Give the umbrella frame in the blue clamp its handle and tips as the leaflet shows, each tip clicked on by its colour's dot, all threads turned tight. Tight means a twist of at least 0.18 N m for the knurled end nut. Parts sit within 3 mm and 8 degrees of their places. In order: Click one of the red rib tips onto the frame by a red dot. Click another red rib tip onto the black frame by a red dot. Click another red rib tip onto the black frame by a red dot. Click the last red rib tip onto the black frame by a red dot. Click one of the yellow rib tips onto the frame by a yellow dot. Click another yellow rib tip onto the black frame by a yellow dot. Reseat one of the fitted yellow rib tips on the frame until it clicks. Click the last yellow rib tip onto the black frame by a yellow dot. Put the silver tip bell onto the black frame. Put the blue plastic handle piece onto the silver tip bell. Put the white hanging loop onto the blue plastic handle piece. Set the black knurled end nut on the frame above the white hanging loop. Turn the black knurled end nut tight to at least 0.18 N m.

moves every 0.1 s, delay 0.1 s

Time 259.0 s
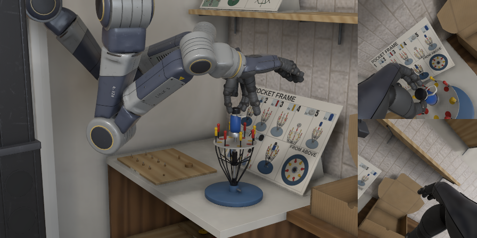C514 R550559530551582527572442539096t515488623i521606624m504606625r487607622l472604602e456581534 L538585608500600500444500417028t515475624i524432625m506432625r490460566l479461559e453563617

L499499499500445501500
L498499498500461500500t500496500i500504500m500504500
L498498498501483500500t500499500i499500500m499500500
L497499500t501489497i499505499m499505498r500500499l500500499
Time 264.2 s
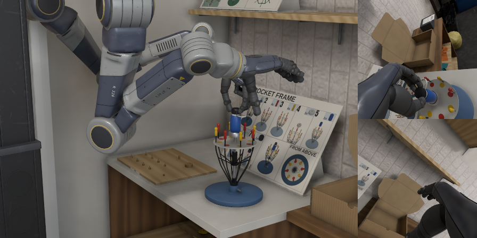C514 R550559531551582527572442539096t515488623i521606624m504606625r487607622l472604602e456581534 L537585608499600501421499561017t515469624i524436625m506437624r490458557l478458551e447559633

L499497499499554499500t500489497i499506498m500505498
L499497499499548500500t500501500i500501500m500501500r501500501
L499497499500540500500t500502500i500498500m500499500r501501501
L498497499500511499500t500503500i500497500m500497500
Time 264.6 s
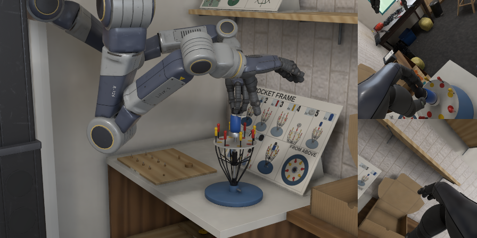C514 R550559531551582527572442539096t515488623i521606624m504606625r487607622l472604602e456581534 L538585608499600501481499598020t515471624i524435625m506436625r491458557l478458551e461543631

L498498499500478499500t500503500i500496500m500496500
L497500501500459500500i500498500m500497500e468534513
L497499501500450500500
L498499500500446500500t500501500m500499500r500501502l500501501
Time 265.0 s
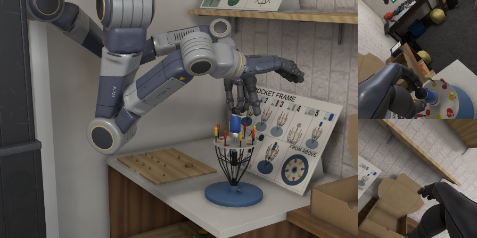C514 R549559531551582527572442539096t515488623i521606624m504606625r487607622l472604602e456582533 L537585608499600501428499570026t515474624i524432625m506433625r491459557l478458551e450555635

L499499498500445499500m500499500r500502503
L500499498500445499500t500501500r500501502l500501501
L500499499500445500500t500501500m500499500r500500502l500500501
L499500499500444500500i500499500r500500502l501501505
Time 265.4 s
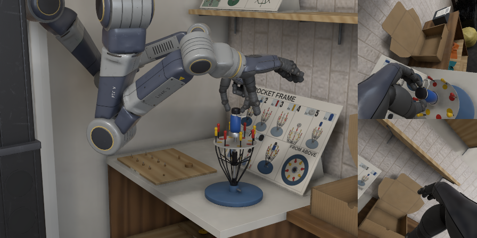C514 R550559530551582527572442539096t515488623i521606624m504606625r487607622l472604602e456582533 L538585608499600500400499505028t515475624i523432625m506432625r491460560l478459552e443564630

L499500499500444500500r499500505
L500500500500444500500t500501500r499499504l500501503
L500500500501444501500r499499503l500500502e530485474
L499500499501444501500t500496500i500504500m500504500r500500502l500501503
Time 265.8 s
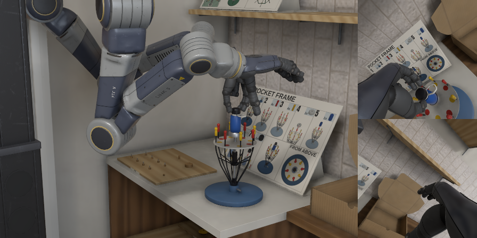C514 R550559531551582527572442539096t515488623i521606624m504606625r487607622l472604602e456582534 L538585608500600499429500430029t515475624i524431625m506431625r490460564l478460557e452563620

L499499499501444501500r500500502
L498499499501453501500m501504500
L498498499501474501500t500501500i500504500m501504500
Lt500499500i500499500m500499500
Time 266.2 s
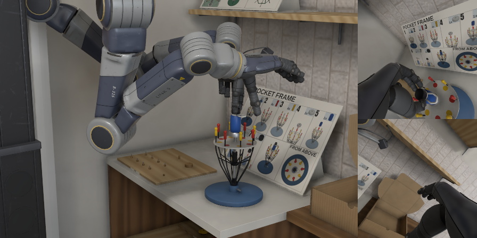C514 R550560530551582527572442538096t515488623i521606624m504606625r487607622l472604602e456581534 L538585608500600501485501401022t515473624i524435625m507435625r490460566l478461560e463554608

L497500500500499500500t501487497i499504499m499505498r500500498l501500499
Lt503474491i498510496m499511495r500500497l501500497
L498499500t504467486i498515495m499515493
L499499501500509500500i498515495r500500497l501500497
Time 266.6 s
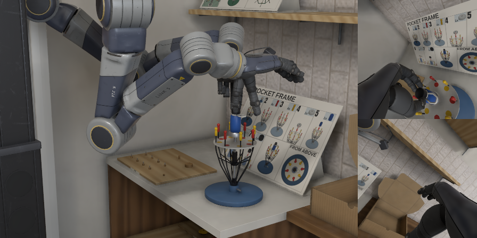C514 R550559530551582527572442539096t515488623i521606624m504606625r487607622l472604602e456581534 L538585608500600501486501401017t515469623i523436625m506437624r490460564l479461557e463554608

L499499502499530500500t503469487i498517494m500514494r500500497l501499497
L499500502499548500500e472522533
L499500502500555500500t503471488r500500497l500500498
L499500501500556500500t503472489i498514496m500513495l500500498
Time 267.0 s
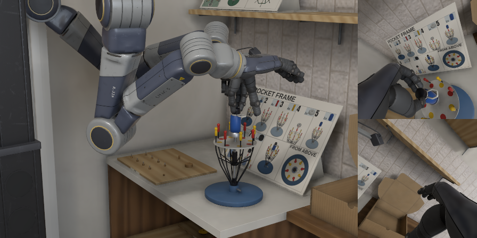C514 R549559530551582527572442539096t515488623i521606624m504606625r487607622l472604602e456582534 L538585608499600500433499426017t515469624i524437625m506438624r490460561l479460554e453562619

L499500500500556499500t502474490i498513496m499511495r500499497l500500498
L499500500500556499500t501476491i498512496m499510496l500499498
L499500500500556499500t501479492i498511496m500509496r500499498e485497525
L499500500499557499500t501481494i498510497m500508497r500499498l500499499
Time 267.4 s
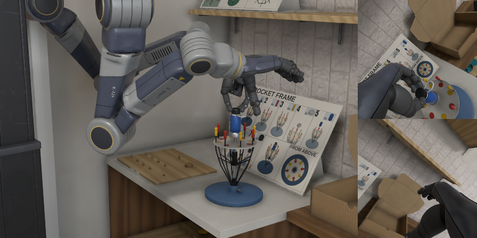C514 R550559530551582527572442539096t515488623i521606624m504606625r487607622l472604602e456581534 L538585608499600501400499499017t515469624i524437625m505437624r490459558l479460552e444564629

L499499500499557500500l500499499
L499499500499556500500r499499499
L499499500499556499500r499499499
L499499499499554499500t500489497i499507498m500505498r500499500
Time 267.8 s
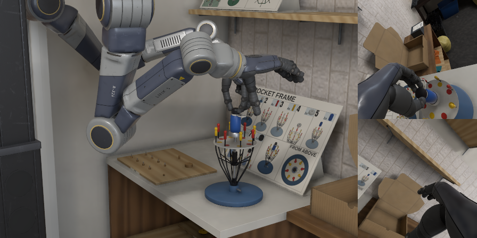C514 R550559531551582527572442539096t515488623i521606624m504606625r487607622l472604602e456581534 L538585608499600501432498574017t515469624i524436625m505437625r490458556l478459551e450555635

L499499499499549499500t500498500i500501500m500501500r501500500
L499499500499544500500t500501500i500499500m500499500
L498499500499518500500t500502500i500497500m500497500r500501500
L498499499500483499500t500503500i500497500m500496500
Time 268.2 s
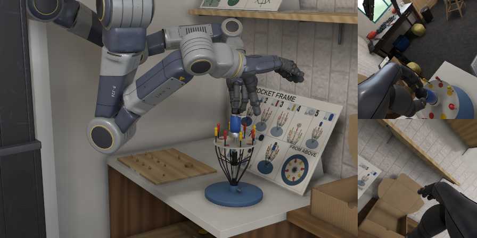C514 R550560530551582527572443539096t515488623i521606624m504606625r487607622l472604602e456581534 L538585608499600500481499598022t516472624i524434625m505436625r491458556l478459551e461542632

L497500500500462499500t500503500i500496500m500496500
L497499501500452500500t500502499i500498500m500498500
L498499500500447500500t500502500m500499500r500500502l500501501
L499499499500446500500m501499500r500500504l500501504e474526498
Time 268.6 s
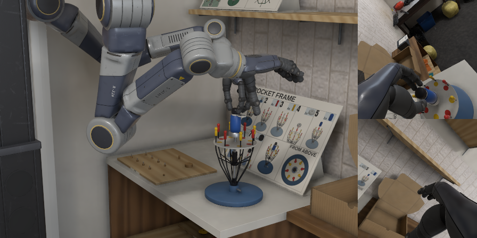C514 R549559531551582527572442539096t515488623i521606624m504606625r487607622l472604602e456581534 L537585609499600501424499565028t515475624i524431625m505432625r490459557l478459551e447557635

L500499498500446499500r500501503l501503504
L500499498500446500500r500501506l501501505
L500500498500445500500m500499500l500500503
L499500500500444500500r500500504l500500503
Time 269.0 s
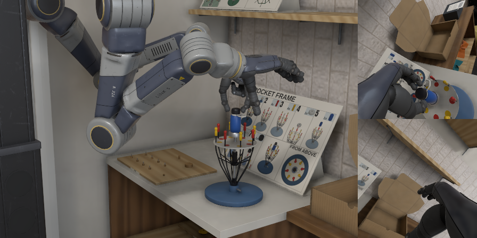C514 R550559530551582527572443539096t515488623i521606624m504606625r487607622l472604602e456581534 L538585608499600500400499490029t515476624i524431625m506431625r490460563l479461557e444564629

L499499500501444500500
L499500500501444501500r500500502l500500502
L500500499501444501500t500496500i500504500m500503500e534481472
L499500499501444501500t500495500i500505500m500504500
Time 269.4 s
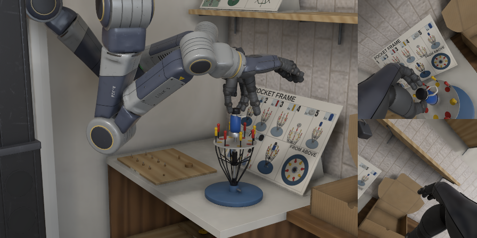C514 R550559530551582527572442539096t515488623i521606624m504606625r487607622l472604602e456581534 L538585608500600500440500420028t515475624i524432625m506431625r490460566l478461559e454561618

L499498500501448500500i500505500m500504500
L498498499501468500500t500501500i500504500m500504500
L498499499500488500500t500499500i500501500m500499500
L497500501t501489497i499505498m500503498r500500499
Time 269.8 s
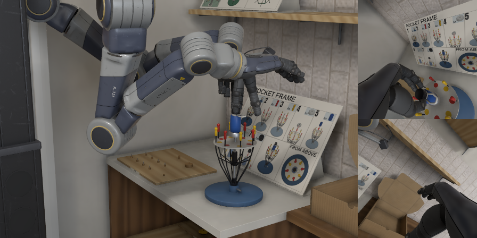C514 R550560530551582527572442539096t515488623i521606624m504606625r487607622l472604602e456581534 L538585608500600501486501401022t515473624i524436626m506435625r490460566l478461559e463554609

Lt502477493i498510496m500509496r500500497l501500497
L498500500500504501500
L499500501500523501500t501482494m500506498r500500497
L498500501500543500500t502480493i498511497m500507498r500500497l501499498e475521530
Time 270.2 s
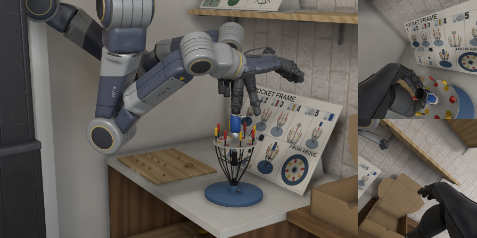C514 R550560530551582527572442539096t515488623i521606624m504606625r487607622l472604602e456581534 L538585608499600500472500404018t515470624i523437625m506437624r491460563l479461556e461556611

L498500501500553499500t502476491i498512496m500509497l501499498
L498500501500555500500t503473490i498514495m500510496r499500497l500500498
L498500501500555500500t502471488i498516494m499511495r499500497l500500498
L499500501500555500500t502470488i498517494m499512495l500500498
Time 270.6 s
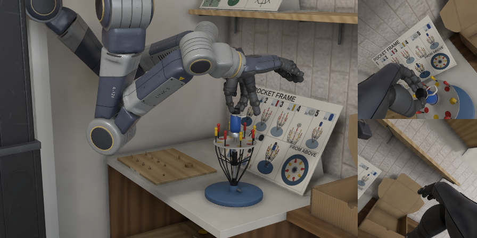C514 R550559531551582527572442539096t515488623i521606624m504606625r487607622l472604602e456582533 L538585608499600500412500452017t516469624i524437625m506437624r490460560l479460554e448564624

L499500500499555500500t501472489r500499497l500499498e482500525
L499500501499556500500t501479493i498512496m500508497r500499499
L499500501499556499500t500493498i499504499m500503499r500500501l500500501
L499499500499548499500t500501500i500499500m500499500
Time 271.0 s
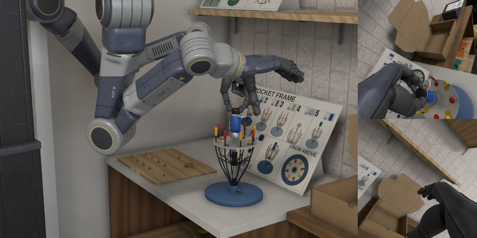C514 R550559531551582527572442539096t515488623i521606624m504606625r487607622l472604602e456582533 L538585608499600501405499532017t516469624i524437625m505438624r490459558l478459552e444561634

L499500500499511499500t500502500i500498500m500498500
L498500499500472499500t499503500i500497500m500496500
L498499499500453500500t499503500i500497500m500496500
L499499499500450500500
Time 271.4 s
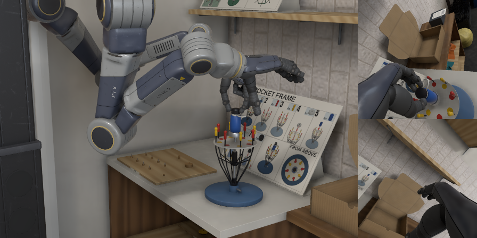C514 R550559531551582527572442539096t515488623i521606624m504606625r487607622l472604602e456582534 L537585608499600500401499512024t516473624i524433625m505434624r490460559l478460554e443563632

L500499500500449500500r500500501l501501501
L500500500501452499500t499496500i500505500m501502501r500500507l501501506e516497482
L500499499501470499500m501506501
L499499500t499496500i500505500m501503501
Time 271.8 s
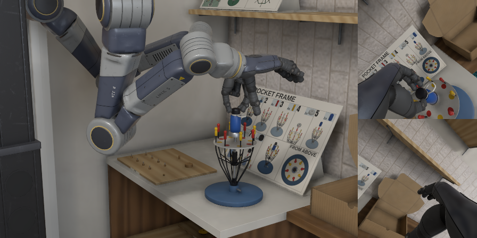C514 R550560530551582527572443539096t515488623i521606624m504606625r487607622l472604602e456581534 L538585608500600500413500451022t515472624i524435626m506435625r490460565l479461558e447564625

L498500501t500501500i499505500m500504501
Lt501492498i499504499m500502499
Lt502480494i498510497m500508497r500500497l500500498
Lt503472490i498513495m500511494
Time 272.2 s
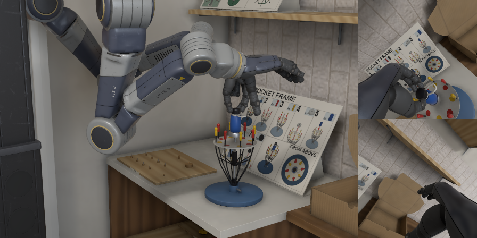C514 R550559530551582527572442539096t515488623i521606624m504606625r487607622l472604602e456581534 L538585608500600500413500450019t515471624i524437626m506437625r490460565l479461559e448564625

Lt502476491m500509495r500500497l501500497
Lt503476491i498514495m499511495r500500497l501499497
L499500500500509500500r500500497
L499500500500525500500r500500497l500500498
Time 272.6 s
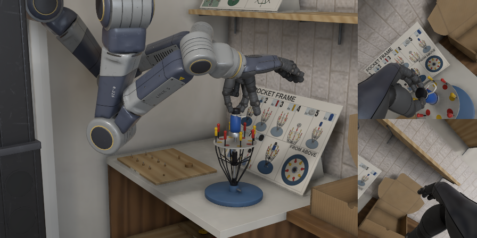C514 R550559530551582527572442539096t515488623i521606624m504606625r487607622l472604602e456581534 L537585608500600500409500459017t516469624i525437626m506438624r490460561l479460555e447564625

L499499500500527500500t502476492m500510496r500500497l500500498
L499499500500514499500t501475491i497515495m500511496l500500498
Lt500476491i497514495m500510496r500499497l500499498
Lt500475491i497515495l500499498
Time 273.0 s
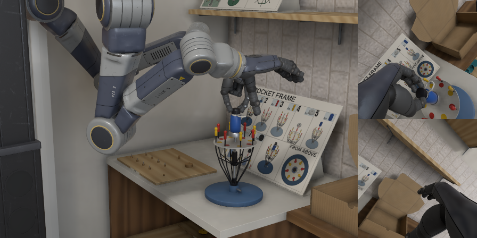C514 R550559531551582527572442539096t515488623i521606624m504606625r487607622l472604602e456581534 L537585608500600500403500477017t517470624i525437626m506438625r490459558l479459553e444565628

L499499499500500500500t500473490i496516494m500511495
L499500499500509500500t501470487i496518493m500513494r500499499l500499499
L499500499500525500500t501471488m500512494l500499499
L499500500500527500500i497517494r499499499
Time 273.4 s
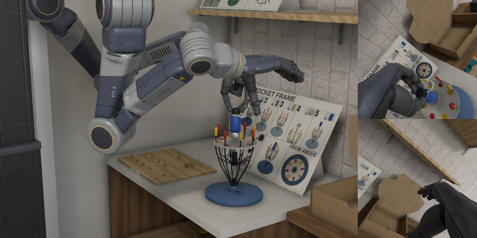C514 R550559531551582527572442539096t515488623i521606624m504606625r487607622l472604602e456581534 L538585608500600501400500494016t516469624i524437626m506438625r490459557l478458551e443564630

L499499500500515499500r499499499
hold
L499500499t499472489m500511496r500499500
hold
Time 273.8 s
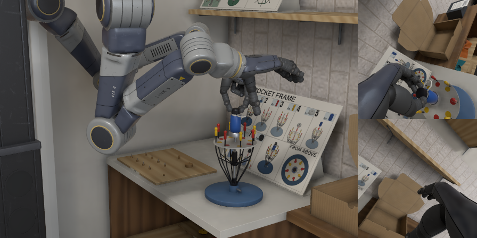C514 R550559531551582527572442539096t515488623i521606624m504606625r487607622l472604602e456581534 L538585608500600501400500507017t518469624i523436626m506439624r490458556l478458551e443564631

hold
L499500499500512500500t497474490i498517494m500510496
L499500499500522500500
L499500499499516500500t497475490i498516494
L499500499499506500500t497476491
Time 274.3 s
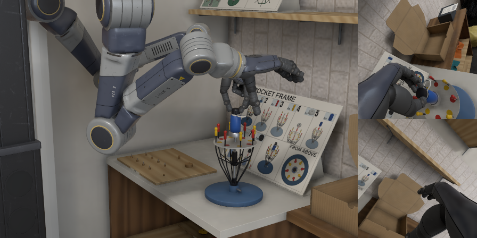C514 R550559531551582527572442539096t515488623i521606624m504606625r487607622l472604602e456581534 L538585608500600500403500525017t517469624i524437626m506439625r490457556l478458551e443562633

Lt496476491m500509496
Li498515495
L498500499500502500500
L498500499500512500500
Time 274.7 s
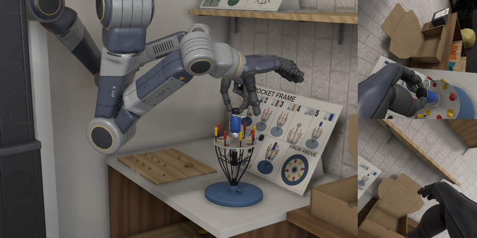C514 R550559531551582527572442539096t515488623i521606624m504606625r487607622l472604602e456581534 L538585608500600500404500528017t517470624i525437626m506438625r490457556l478458551e443562633

L499500499500521500500
L499499499500516500500e504492507
hold
hold
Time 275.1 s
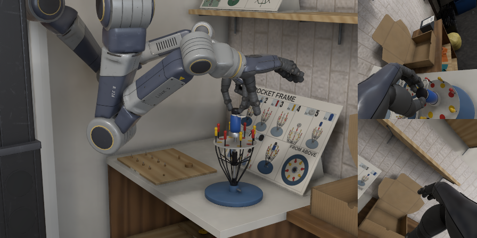C514 R550559531551582527572443539096t515488623i521606624m504606625r487607622l472604602e456582534 L538585609500600500412500547016t513469623i525437626m506439625r490457556l478458551e445560636

L498500498
L498500498500502500500t502477492
L498500498500509500500
L498500498500514500500
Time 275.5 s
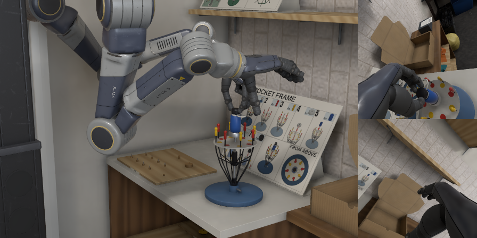C514 R550559531551582527572442539096t515488623i521606624m504606625r487607622l472604602e456582534 L538585609500600501414499551016t513468624i525436626m506439625r490457556l478458551e445559636

L498500498500510500500
hold
hold
L498501498499509500500t500478492
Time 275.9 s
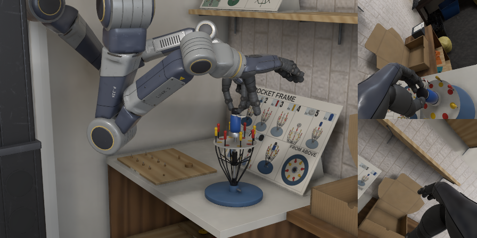C514 R550559531551582527572442539096t515488623i521606624m504606625r487607622l472604602e456582534 L538585609500600501420500559016t515469624i525437626m506439624r490457556l478458551e446558636

L498501498499515500500
L497501498500511500500
L497501498500505500500
hold
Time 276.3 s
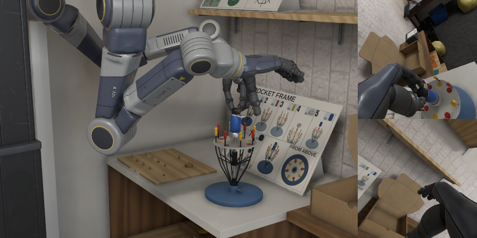C514 R550560531551582527572443539096t515488623i521606624m504606625r487607622l472604602e456582534 L538584609500600500428500569015t515469624i525436626m506440624r490457556l478458551e448556637

hold
Lt499484495i497512496m500505498
L497500498t500494499i499504499m500502499
L497499498t500501500i500499500m500499500
L497497498t500502500i500498500m500498500
L497489498t500503500i500497500m500497500
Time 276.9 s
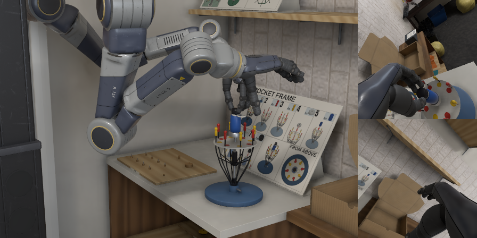C514 R550559531551582527572443539096t515488623i521606624m504606625r487607622l472604602e456582534 L538584608500600500428500570019t515471624i525435626m506438625r490457556l478458551e448556637

L498479499t500504500i500496500m500496500
L497470500t500511500i500489499m500487500r500500503l501502502
L492468499t500519500i499482499m501480500r500501504l500501503
L475476498i499484499m501482500r500502507l501502506
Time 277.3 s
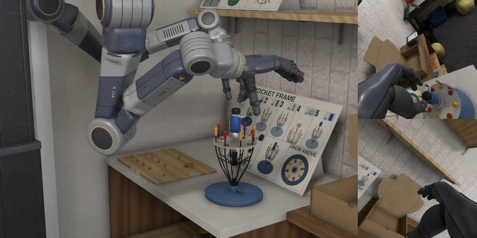C514 R550559530551582527572442539096t515488623i521606624m504606625r487607622l472604602e456582533 L536573608500600500428500570041t515481624i525424625m506425625r490458558l478459553e450552638

L458488496r500501504l500501503e476513510
L449496496t500504500i499497500r500499503l501502503
L449499496r500500502l501501503
L460500496500500501500r500500502
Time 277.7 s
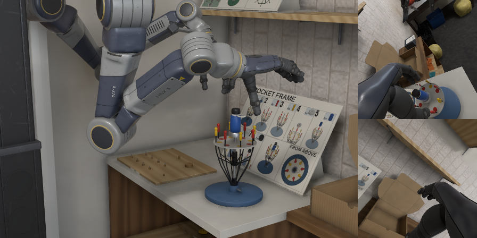C514 R549559531551582527572442539096t515488623i521606624m504606625r487607622l472604602e456581534 L517570606501600500428501570062t515492624i524414625m507415625r490458563l479461557e437560641

L474500497l500500502
L488501498r500501501
L496500499r500501501
hold
